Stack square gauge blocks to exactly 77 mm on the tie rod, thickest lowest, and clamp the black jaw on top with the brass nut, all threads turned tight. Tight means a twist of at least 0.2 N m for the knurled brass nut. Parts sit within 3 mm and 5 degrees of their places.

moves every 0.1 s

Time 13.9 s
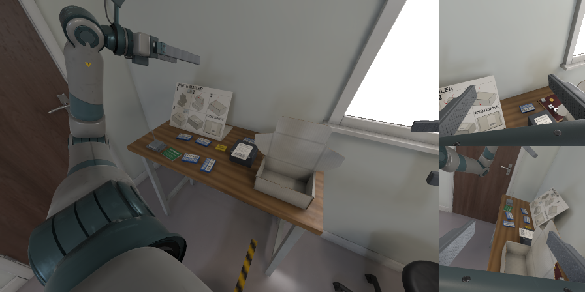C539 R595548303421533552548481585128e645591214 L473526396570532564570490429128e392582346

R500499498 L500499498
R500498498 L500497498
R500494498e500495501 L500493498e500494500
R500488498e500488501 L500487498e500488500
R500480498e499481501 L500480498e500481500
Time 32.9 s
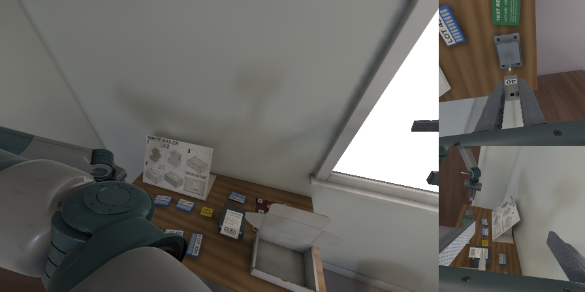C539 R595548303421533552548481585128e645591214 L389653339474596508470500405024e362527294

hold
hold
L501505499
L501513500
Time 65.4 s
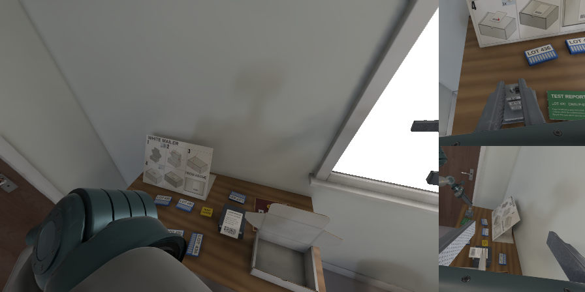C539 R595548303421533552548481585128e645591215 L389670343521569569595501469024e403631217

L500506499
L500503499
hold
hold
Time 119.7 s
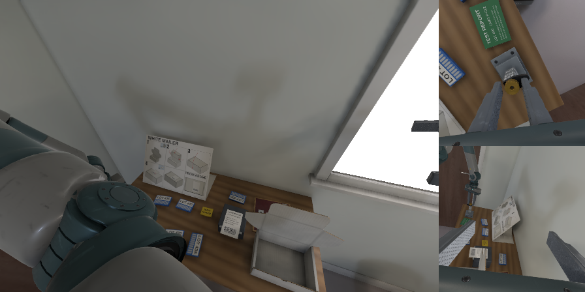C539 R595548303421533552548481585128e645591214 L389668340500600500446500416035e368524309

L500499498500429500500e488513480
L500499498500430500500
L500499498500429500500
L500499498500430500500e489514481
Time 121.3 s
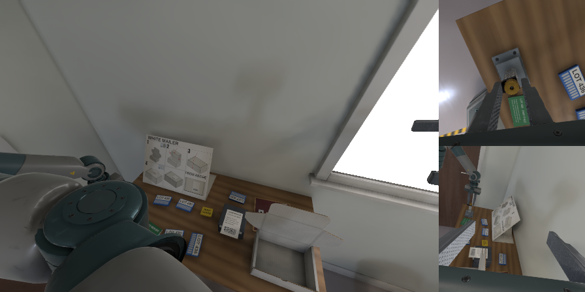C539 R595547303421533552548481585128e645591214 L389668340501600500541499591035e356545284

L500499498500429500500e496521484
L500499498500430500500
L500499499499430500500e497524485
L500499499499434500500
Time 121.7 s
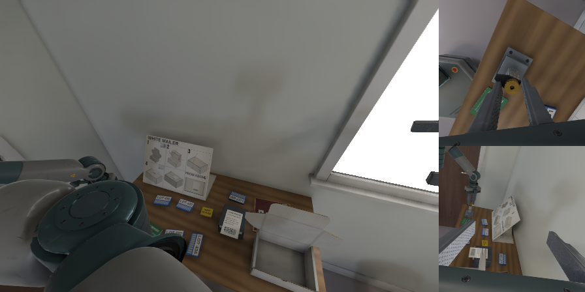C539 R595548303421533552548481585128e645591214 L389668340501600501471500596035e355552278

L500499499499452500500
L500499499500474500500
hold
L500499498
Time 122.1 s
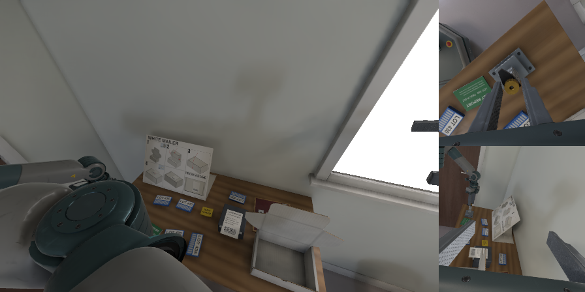C539 R595548303421533552548481585128e645591214 L389668340501600500434500575035e355556276

hold
L500499498500500500484
hold
hold
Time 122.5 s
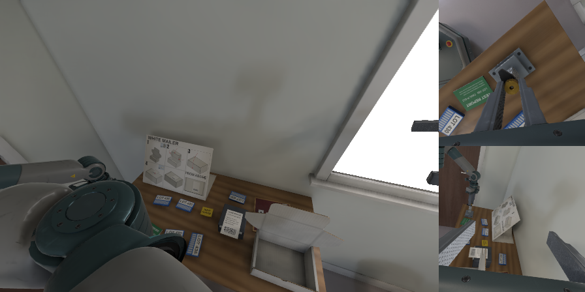C539 R595548303421533552548481585128e645591214 L389668340501600500433500575025e355556276

hold
hold
L500499498500501500494
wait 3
L500499498500522501500
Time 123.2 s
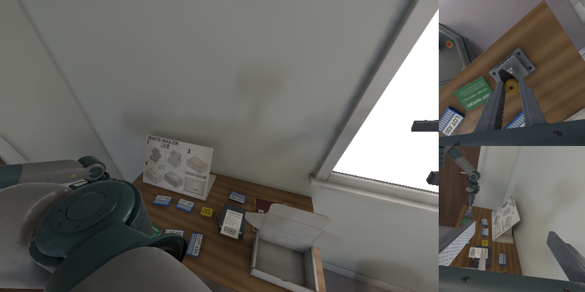C539 R595548303421533552548481585128e645591214 L389668340501600500434500575025e355555276

L500499498500545501500e501486511
L500499498500564500500
L500499499500570500500
L500499499500571500500e503478517
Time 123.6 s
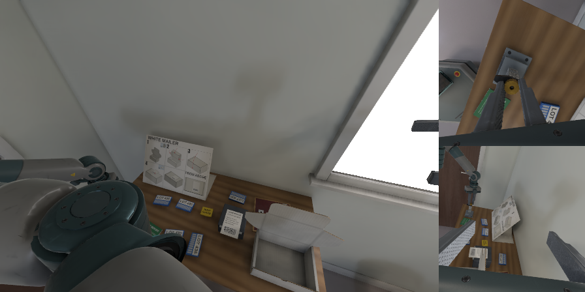C539 R595548303421533552549481585128e645591214 L389668340500600500478500597025e355550280

L500499499501571500500
L500499499501570500500e504482515
L500499499501570500500
L500499499501570500500e506483518
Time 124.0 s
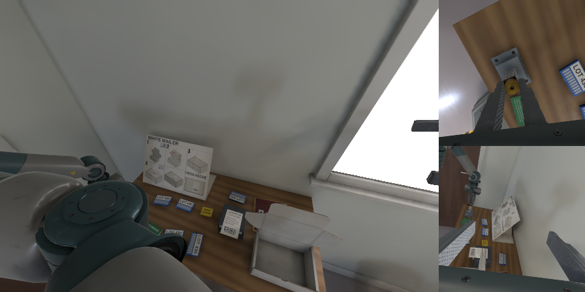C539 R595548303421533552548481585128e645591214 L389668340501600500564500576025e357543286

L500499499500571500500
L500499499500571500500e506484517
L500499499500570500500
L500499499501570500500
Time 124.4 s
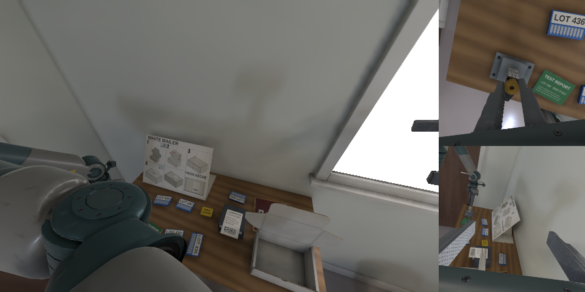C539 R595547303421533552549481585128e645591214 L389668340500600500600500505025e359537292

L500499499501570500500e507486516
L500499499501571500500
L500499499500571500500
L500499499500571500500e509486519
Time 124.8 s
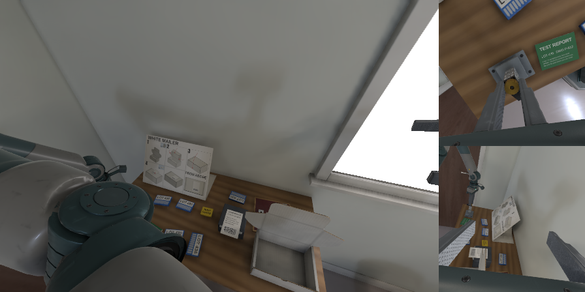C539 R595547303421533552548481585128e645591214 L389668340501600500571500430025e361532297

L500499499500570500500
L500499499500570500500
L500499499501570500500
L500499499501570500500e511488519
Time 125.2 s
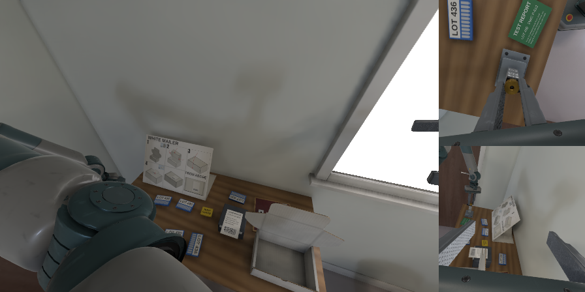C539 R595547303421533552548481585128e645591214 L389668340501600500498500400025e365527304

L501499499501570500500
L500499499500570500500
L500499499500571500500e513489521
L500499498500571500500
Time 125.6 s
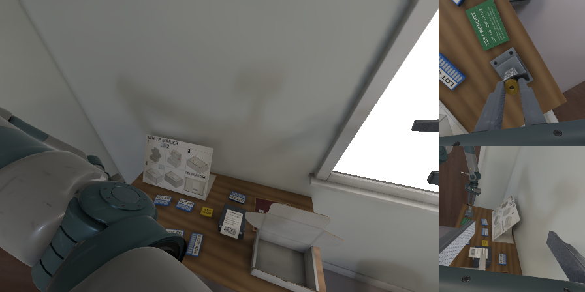C539 R595547303421533552549481585128e645591214 L389668340501600500425500433025e369523311

L500499498501571500500
L500499498501570500500
L500499498501566500500
L500499498500547501500
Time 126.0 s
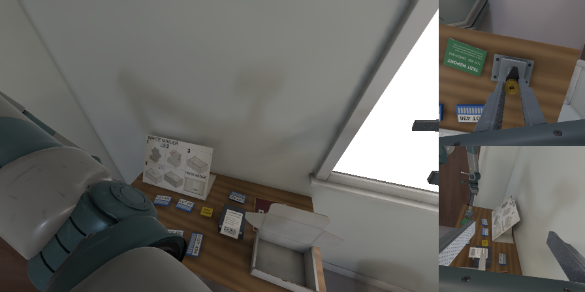C539 R595547303421533552549481585128e645591214 L389668340501600500400501509025e374520318

L500499498500526501510
hold
hold
hold
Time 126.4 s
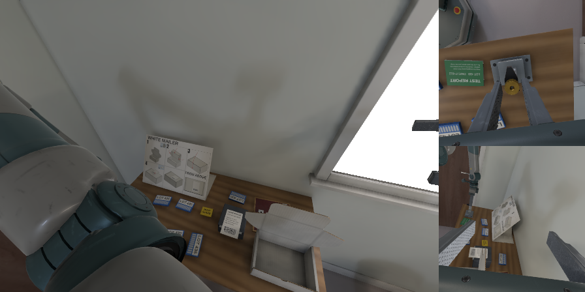C539 R595547303421533552548481585128e645591214 L389668340500600500405500531035e376519320

L500499499500496500500
L500499499500477500500
L500499499500455500500
L500499499500438500500e483510478
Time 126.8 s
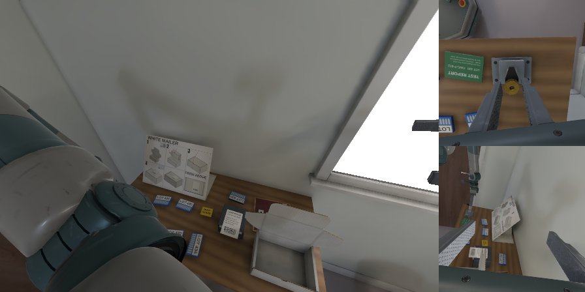C539 R595547303421533552548481585128e645591214 L388668340500600500401500510035e374519318

L500499498500431500500
L500499498500429500500
L500499498500429500500e485512478
L500499499500430500500
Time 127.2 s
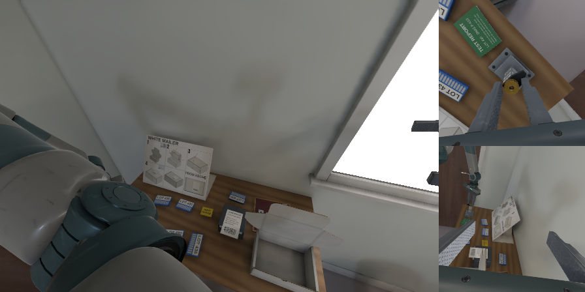C539 R595548303421533552548481585128e645591214 L389668340500600500424500435035e369523311

L501499499500430500500
L500499499500430500500e487513479
L500499499501429500500
L500499498501429500500
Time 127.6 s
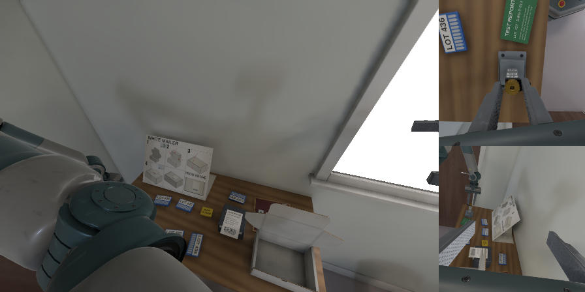C539 R595548303421533552548481585128e645591214 L389668340500600500496500400035e364528303

L500499498500430500500
L500499499500430500500e491514483
L500499499500430500500
L500499499500429500500e490517480
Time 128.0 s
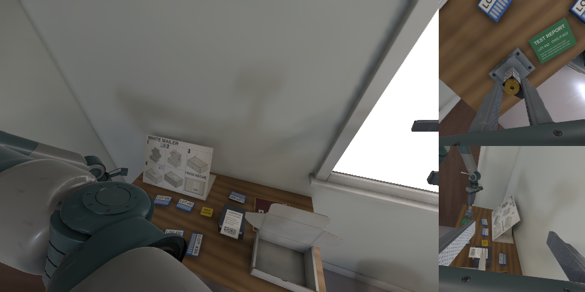C539 R595548303421533552548481585128e645591214 L389668340500600500563500422035e361532297

L500498499500429500500
L500499498500429500500
L500499498500430500500e493518483
L500499499500430500500
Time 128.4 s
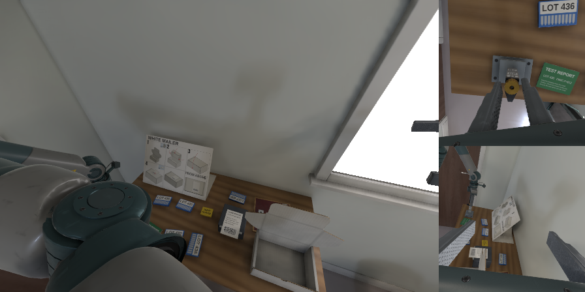C539 R595548303421533552548481585128e645591214 L389668340500600500600500504035e359537292

L500499499501430500500
L500499499500430500500e494519483
L501499499500430500500
L500499499500429500500e495521484
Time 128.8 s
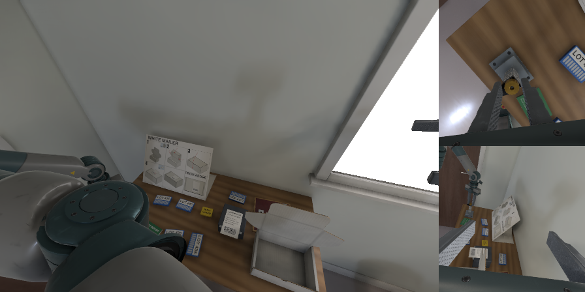C539 R595547303421533552548481585128e645591214 L389668340501600500566499575035e356543285

L500499499500429500500
L500499499500429500500e496521484
L500499499500430500500
L500499498500430500500e497524483
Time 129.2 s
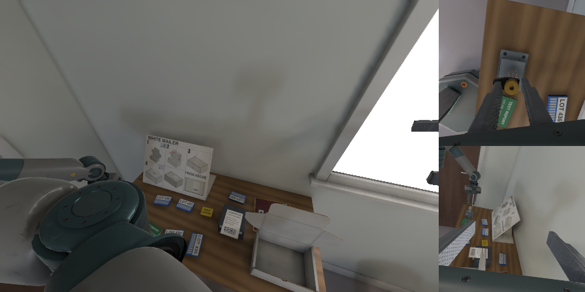C539 R595548303421533552548481585128e645591214 L389668340501600501489500599035e355550279

L500499498499434500500
L500499498499452500500
hold
L500499499500491500500
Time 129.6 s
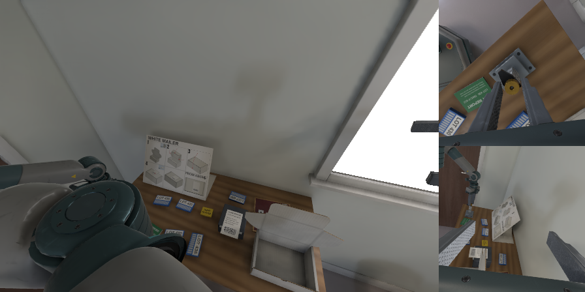C539 R595548303421533552548481585128e645591214 L389669340501600500434500575035e355556276

hold
hold
L500499498500501500465
hold
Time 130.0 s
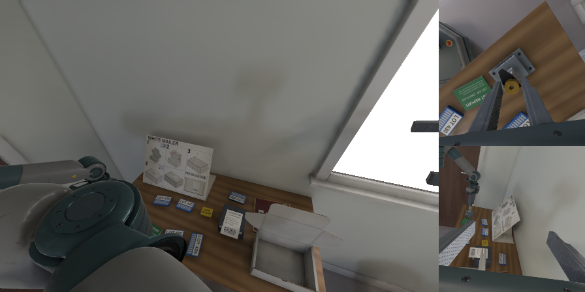C539 R595548303421533552548481585128e645591214 L389669340501600500433500574030e355556276

hold
hold
hold
hold
L500499498500521500500
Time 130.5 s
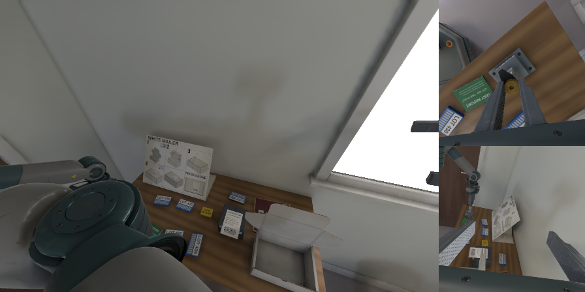C539 R595548303421533552548481585128e645591214 L389669340501600500433500574025e355556276

L500499498500542500500e501489509
L500499499501559500500
L500499499501564500500
L500499499501565500500e503479516
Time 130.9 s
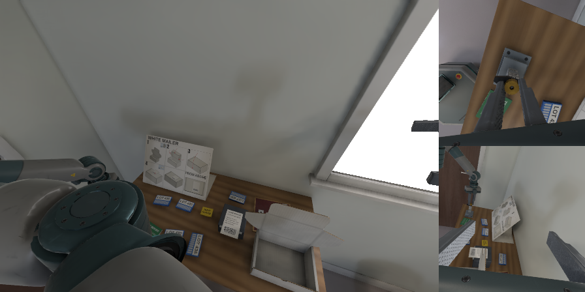C539 R595548303421533552548481585128e645591214 L389668340501600500492500600025e355551279

L500499499501565500500
L500499499501565501500e504483516
L500499499501566501500
L500499499501566500500e504484514
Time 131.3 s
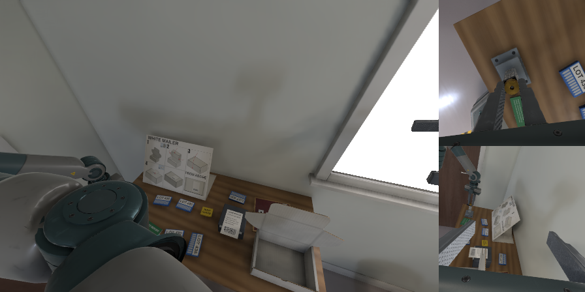C539 R595548303421533552548481585128e645591214 L389668340500600500563500578025e356544285

L500499499500565500500
L500499499500565500500
L500499499500564500500e506485517
L500499499500556500500
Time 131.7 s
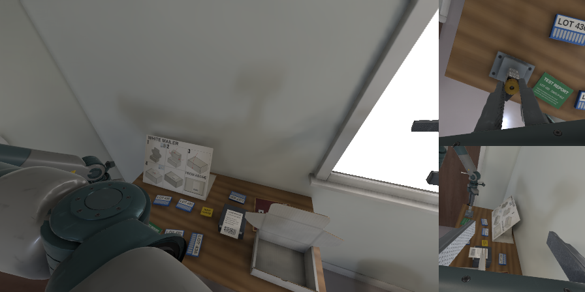C539 R595548303421533552548481585128e645591214 L389668340500600500599500513025e358539290

L500499499500547500500
L500499499500539500500
L500499499500537500500e504493510
L500499499500536500500
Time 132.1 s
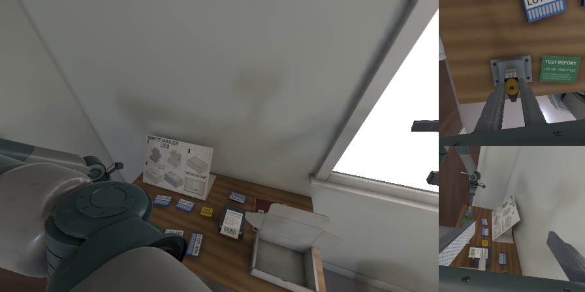C539 R595548303421533552548481585128e645591214 L389668340500600500594500467025e360535294

L500499499500536500500
L500499499500536500500
L500499499500535500500
L500499499500529500500
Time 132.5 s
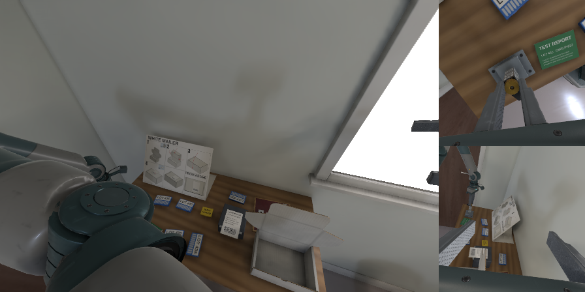C539 R595548303421533552548481585128e645591214 L389668340500600500574500432025e361533297

L500499499500500500500
hold
hold
hold
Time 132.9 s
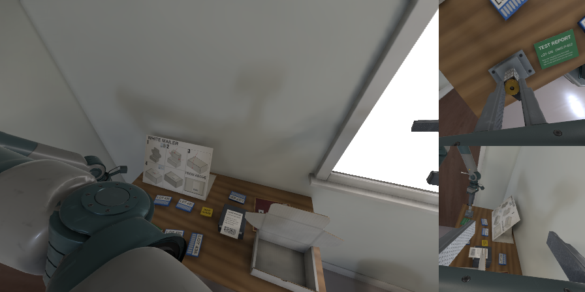C539 R595548303421533552548481585128e645591214 L389668340500600500576500435025e361532298

hold
L500499498500499500514
hold
hold
hold
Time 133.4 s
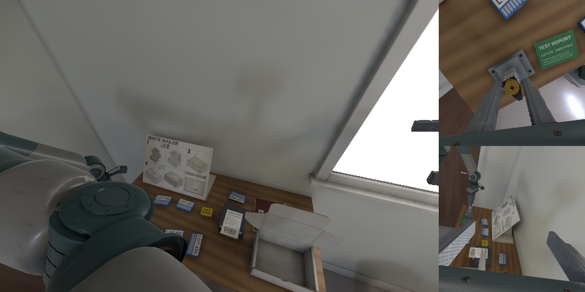C539 R595548303421533552548481585128e645591214 L389668340500600500576500435039e361532298

L500499499500499500503
L500495499
L500488499500500500508
L501476498e499487485
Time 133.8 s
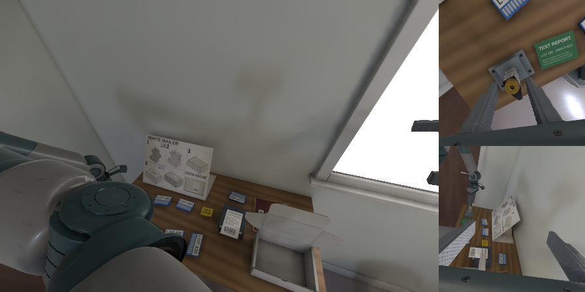C539 R595548303421533552548481585128e645591214 L389667340500600500577500436050e361531297

L502463496501500500508
L504455494
L506452491500500500503
L507459492
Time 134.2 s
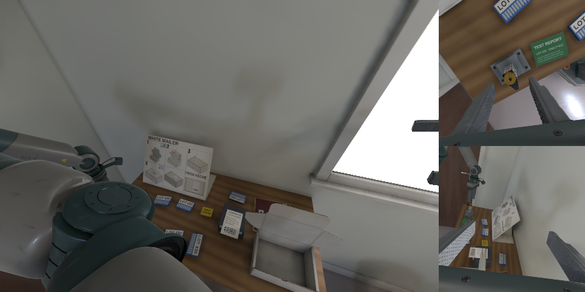C539 R595547303421533552548481585128e645591214 L390654339500600500577500436061e362523289

L506469493
L504481495
hold
hold
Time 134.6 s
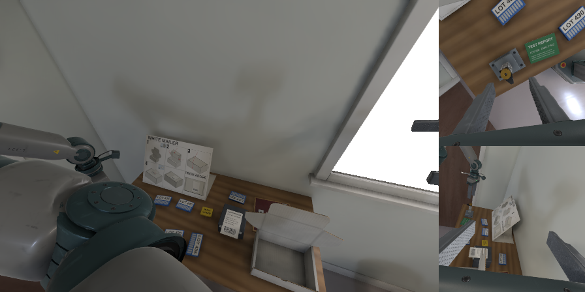C539 R595548303421533552548481585128e645591214 L391646337500600500577500436061e363518285

hold
hold
hold
L500499499
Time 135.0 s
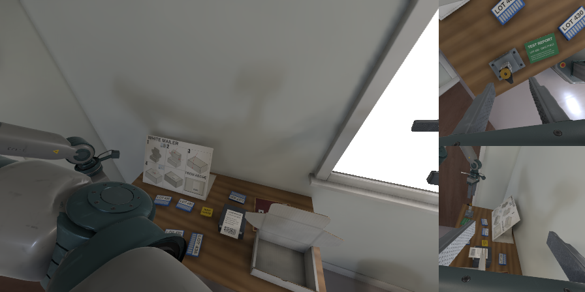C539 R595547303421533552548481585128e645591214 L391646337500600500577500436061e363518285

hold
hold
hold
hold
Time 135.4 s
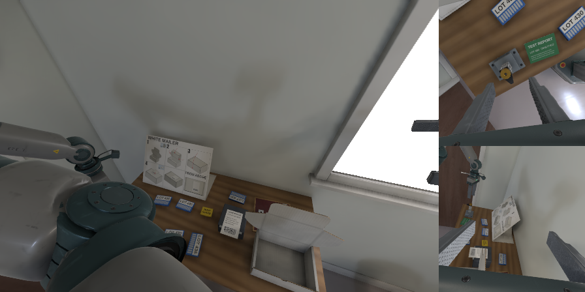C539 R595548303421533552548481585128e645591214 L391646337500600500577500436061e363518285

done
